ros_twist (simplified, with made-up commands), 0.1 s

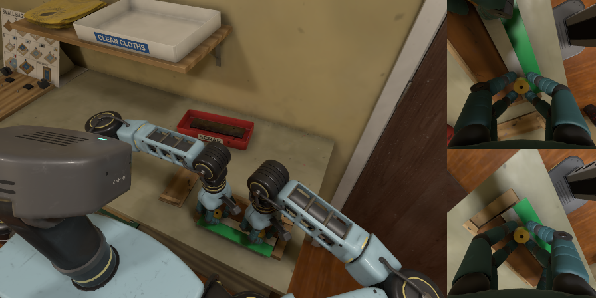R 338 -181 862, -1 0 -100, -81 59 1, 13, tips 19 -14 131, 19 15 131, -19 15 131, -19 -15 131. L 344 -51 862, 0 0 -100, -90 44 -1, 14, tips 18 15 132, 19 -15 131, -19 -14 131, -19 15 131. Base. Camera -8 -245 1538, 63 29 -72, 40 -91 -2

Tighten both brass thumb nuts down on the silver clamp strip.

right_twist: {linear: {x: -0.002, y: -0.001, z: 0.003}, angular: {x: 0.02, y: -0.03, z: 2.25}}
right_gripper: {position: 0.013}
right_thumb: {thumb_x: 0.000, thumb_y: 0.000, thumb_z: 0.000}
right_index: {index_x: 0.000, index_y: 0.000, index_z: 0.000}
right_middle: {middle_x: 0.000, middle_y: 0.000, middle_z: 0.000}
right_ring: {ring_x: 0.000, ring_y: 0.000, ring_z: 0.000}
left_twist: {linear: {x: 0.000, y: 0.000, z: 0.000}, angular: {x: 0.02, y: 0.02, z: 2.23}}
left_gripper: {position: 0.013}
left_thumb: {thumb_x: 0.000, thumb_y: 0.000, thumb_z: 0.000}
left_index: {index_x: 0.000, index_y: 0.000, index_z: 0.000}
left_middle: {middle_x: 0.000, middle_y: 0.000, middle_z: 0.000}
left_ring: {ring_x: 0.000, ring_y: 0.000, ring_z: 0.000}
cmd_vel: {linear: {x: 0.000, y: 0.000}, angular: {z: 0.00}}
